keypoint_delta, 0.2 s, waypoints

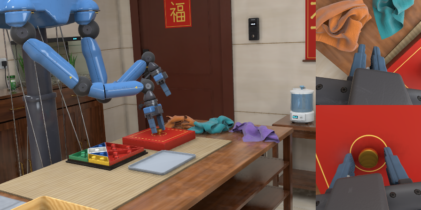R -28 492 2050, 20 97 -15, -61 0 -80, 56. L 35 350 2312, 44 90 1, -2 2 -100, 13. Base. Camera 1386, -1 18 98, 100 6 0

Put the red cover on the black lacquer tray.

R500501500 L501499500 B500500500
